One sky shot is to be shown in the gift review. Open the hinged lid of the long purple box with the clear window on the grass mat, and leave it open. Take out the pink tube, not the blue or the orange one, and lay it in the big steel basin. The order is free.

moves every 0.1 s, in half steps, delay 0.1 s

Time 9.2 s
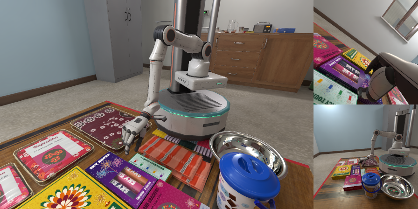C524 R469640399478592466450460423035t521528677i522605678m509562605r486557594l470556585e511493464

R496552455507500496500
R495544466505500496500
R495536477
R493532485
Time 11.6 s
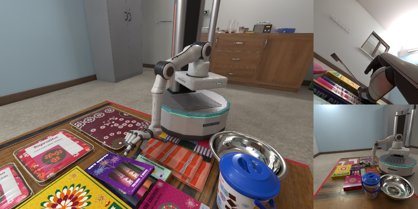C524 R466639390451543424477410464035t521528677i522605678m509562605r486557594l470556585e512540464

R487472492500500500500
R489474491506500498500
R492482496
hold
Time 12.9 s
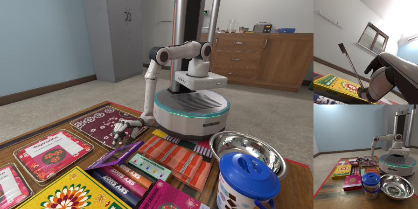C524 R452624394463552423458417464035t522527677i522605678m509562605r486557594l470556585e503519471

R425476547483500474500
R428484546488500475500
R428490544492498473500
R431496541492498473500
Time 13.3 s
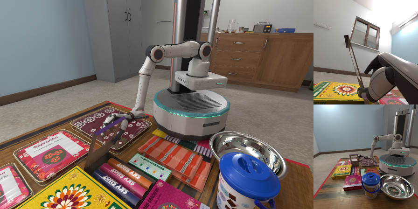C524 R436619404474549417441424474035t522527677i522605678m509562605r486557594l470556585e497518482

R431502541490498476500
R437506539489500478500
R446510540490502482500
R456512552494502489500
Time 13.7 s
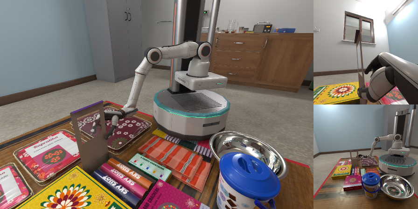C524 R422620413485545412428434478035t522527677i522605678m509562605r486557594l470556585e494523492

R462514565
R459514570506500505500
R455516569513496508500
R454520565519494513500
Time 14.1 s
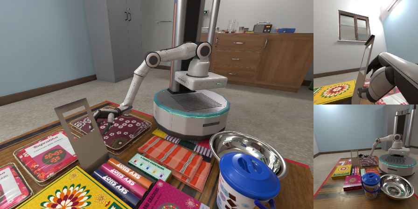C524 R413623426487545411425437479035t522527677i522605678m509562605r486557594l470556585e493529502

R451526564524494516500
R459530561528494516500
R471528562528494516500
R491520566530494516500
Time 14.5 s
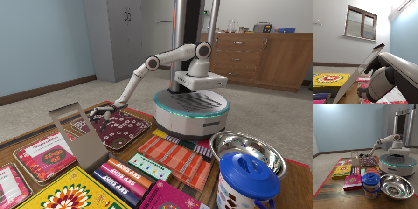C524 R402630442487559421435435462035t522527677i522605678m509562605r486557594l470556585e493537513

R507512563528494514500
R508502539518496509500
hold
hold
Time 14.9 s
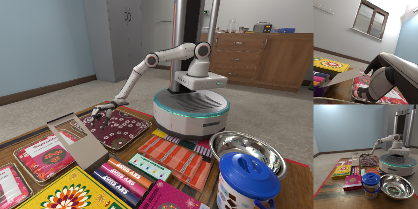C524 R402633453484570430442436450035t522527677i522605678m509562605r486557594l470556585e492531518

hold
hold
hold
R512494479507500502500
R527486458515498501500
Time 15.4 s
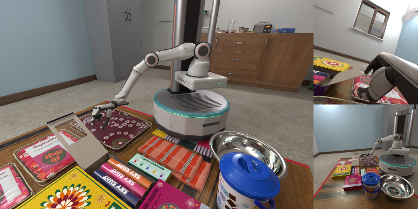C524 R403633453485570430442437449035t522527677i522605678m509562605r486557594l470556585e492531518

R539480437522496503500
R546478427527494504500
R547486416528494502500
R539494410527494500500
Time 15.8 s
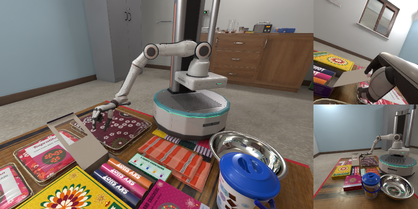C524 R410631441484579441444443439035t522527677i522605678m509562605r486557594l470556585e491514508

R532506408526494496500
R524514404524496497500
R515524409522496495500
R512530406521496493500
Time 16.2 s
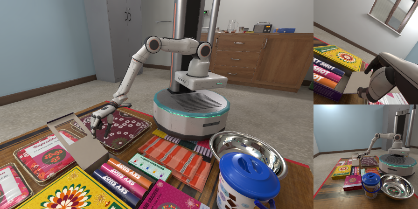C524 R417633422488589456445457428035t522527677i522605678m509562605r486557594l470556585e494505493

R508532412519498494500
R506530414519498494500
R505526429515500495500
R503518442511500496500
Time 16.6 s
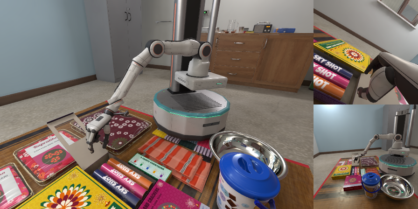C524 R419641404495595471446473421035t522527677i522605678m509562605r486557594l470556585e498512481

R501510470
R497500490501500502500
R498498501
hold
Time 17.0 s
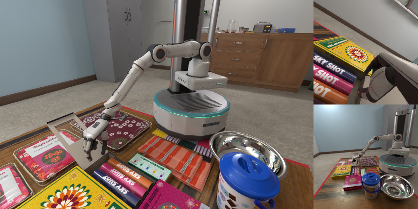C524 R420643396497597476445478419035t522527677i522605678m509562605r486557594l470556585e500516476

R501504502
R504522505
R507542510
R507554510
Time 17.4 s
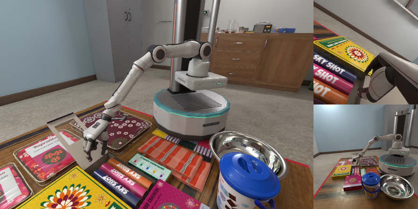C524 R420645396497597476445478419035t522527677i522605678m509562605r486557594l470556585e500518476

R504554507
R506552505
R503546503
R502538499
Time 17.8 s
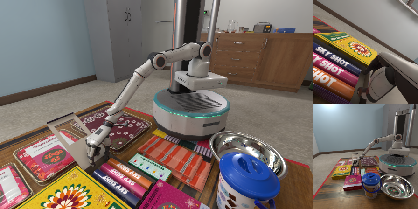C524 R422657398497597476445478419035t522527677i522605678m509562605r486557594l470556585e501529477

R505528496
R512516492
R515504489
R519500488
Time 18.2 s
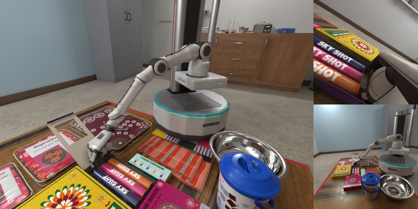C524 R423664397497597476445478419035t522527677i522605678m509562605r486557594l470556585e503537477

R517498488
R512502492
Ri500500499
Rt501501500
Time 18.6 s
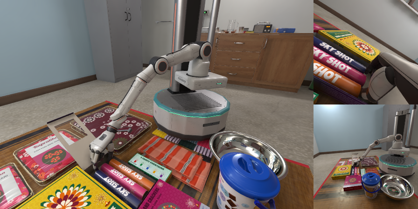C524 R426664395496597475445477419035t521527676i522605678m509562605r486557594l470556585e503535475

hold
hold
hold
hold
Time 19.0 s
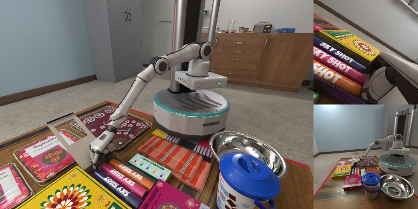C524 R426663395496597475445477419035t520528676i522605677m509562606r486557594l470556585e504535475

hold
Rt502500501i499499501
hold
hold
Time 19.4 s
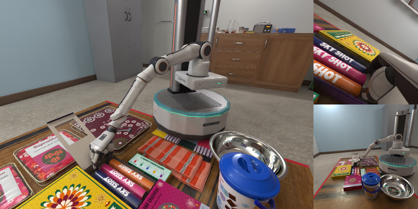C524 R426663395496597475446477419035t520528677i521606678m509562606r486557594l470556585e504536475

R499510498t502503500i500497500
R499514498t501507499i500493499
R499514498t501507499i500493499
Rt501506500i500494500
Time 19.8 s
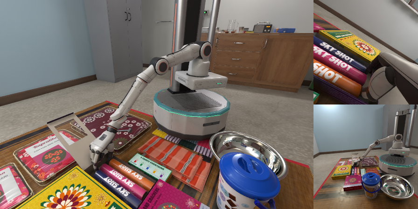C524 R426664395496597476446478419031t520530677i521603678m509562605r486557594l470556585e504537475

R499508498t501499500i500495500
Ri500495500
Rt502504499i501497499
Rt502509498i501492498m500500497r500500497l501500497
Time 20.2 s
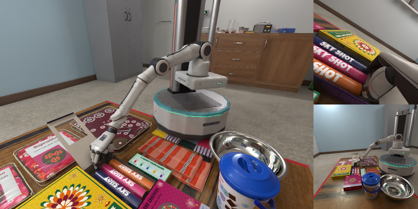C524 R427665395496597475446477419027t520532677i521599678m509562605r486557594l470556585e504538475

R497508499t503513498i502488497m500499495r500500496
Rt502512498m500500495r500500496l501501496
Rm500500495r500500496l501501496
R497504499m500500495r500500496
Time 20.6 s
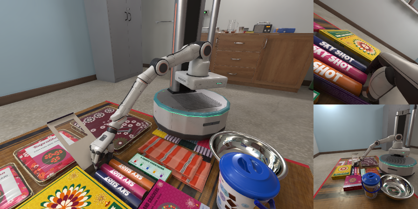C524 R426665395496597475446477419024t520534676i522598678m509561601r486557590l470556581e504538475

R494488500504500505500m500500496r500501496l501501497
R490466501508500512500m500500496r500501496l500501497
R481446506512500519500m500500496r500501496l500501497
R475438514515500520500m500500496r500501496l500501497
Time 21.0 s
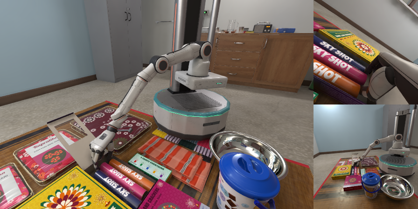C524 R425659396490597479447477418024t521534676i522598678m509562594r486558584l470558576e503527473

R463442522514500519500m500501497l500501497
R448448529512500517500m500501497r499502498l500501497
R442454535511500515500
R442454535511500515500m500502499r499502498
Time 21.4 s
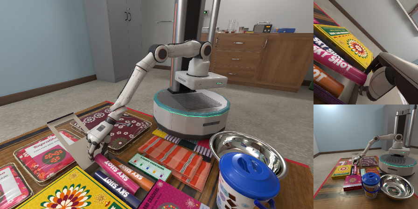C524 R417648401478597487450477417025t521534676i522598678m509562590r486559581l469559573e502517473

R451466530511500513500
R459478523507500510500
R468496517503500503500
R480512510499500496500
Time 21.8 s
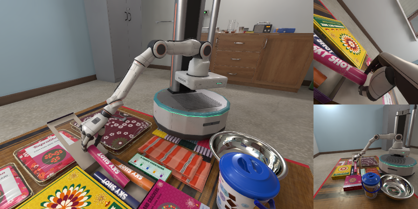C524 R406639408468594493452478415026t521534676i522598678m509564589r485560579l469559572e500512476

R491516505
hold
hold
hold
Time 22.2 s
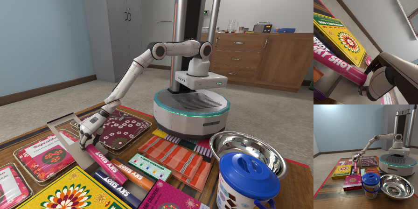C524 R404641410469595493452478415026t521534676i522598678m509564589r485560579l469559572e499515478

R497504499
hold
R497506499t500506499i500494499
R497508499t499500500i500499500
Rt500499500i500501500
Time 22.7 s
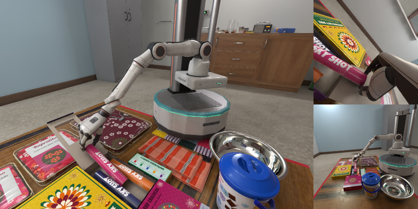C524 R404641410469595493452478415026t521534676i522598678m509564589r485560579l469559572e499515478

Rt500498500i500502500
Rt500498500i500502500
R500504500t500497500i500503500
R512506492t500494500i500506500m500498506r500500504l501498505
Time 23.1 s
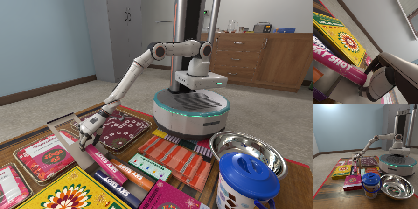C524 R403641410469595493452478415030t521532676i522600678m509564589r485560579l469559572e499515478

R534506481501500504500t501493500i500506500m500499508r500498505l500498505
R557518467502500506500m500500508r500497510l501497508
R570524457502500506500m500500508l500499505
R579530452502500508500m500499507r500500505l501500504
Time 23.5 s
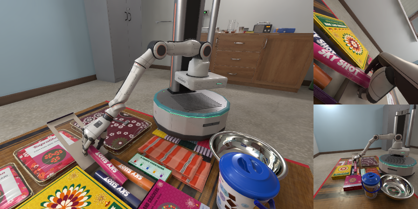C524 R412645404467594494452478415039t521525676i522607678m509563598r486558588l469556579e501512474

R587532449503500510500m500499505r500500503l501500502
R582530453504500507500m500499503r500500503l501500502
R569526459504500505500l501500502
R547518470501500504500t500501500m500500501r500500502l501500502
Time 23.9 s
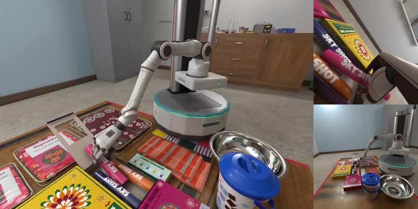C524 R429651394462593496454477414038t522525676i522607678m509562605r486557593l469556583e508511464

R523508486
Rl500499501
hold
hold
